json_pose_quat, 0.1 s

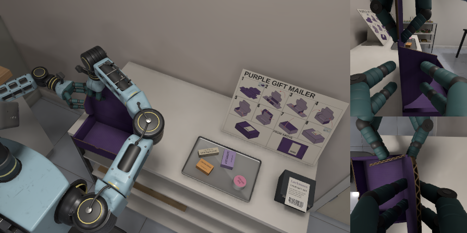R 489 72 210, 9 17 -98, 100 2 9, 0, tips 18 -7 130, 19 6 130, -19 7 131, -19 -6 130. L 471 140 161, 3 -98 -17, -100 -3 1, 35, tips 18 25 131, 19 -26 131, -19 -26 131, -19 26 131. Base. Camera -44 -490 1029, 56 24 -80, 44 -90 3
{"right": {"position": [0.489, 0.072, 0.210], "rotation": [0.029, -0.695, -0.713, -0.093], "gripper": 0.000, "thumb": [0.018, -0.007, 0.130], "index": [0.019, 0.006, 0.130], "middle": [-0.019, 0.007, 0.131], "ring": [-0.019, -0.006, 0.130]}, "left": {"position": [0.471, 0.140, 0.161], "rotation": [0.451, 0.552, -0.531, 0.459], "gripper": 0.035, "thumb": [0.018, 0.025, 0.131], "index": [0.019, -0.026, 0.131], "middle": [-0.019, -0.026, 0.131], "ring": [-0.019, 0.026, 0.131]}, "base": [0.000, 0.000, 0.000]}

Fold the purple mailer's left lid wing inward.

{"right": {"position": [0.489, 0.073, 0.211], "rotation": [0.029, -0.697, -0.710, -0.094], "thumb": [0.018, 0.018, 0.114], "index": [0.019, -0.029, 0.103], "middle": [-0.019, -0.030, 0.101], "ring": [-0.019, 0.028, 0.104]}, "left": {"position": [0.475, 0.111, 0.160], "rotation": [0.457, 0.546, -0.536, 0.453], "gripper": 0.022, "thumb": [0.018, 0.017, 0.131], "index": [0.019, -0.017, 0.131], "middle": [-0.019, -0.017, 0.131], "ring": [-0.019, 0.018, 0.131]}}
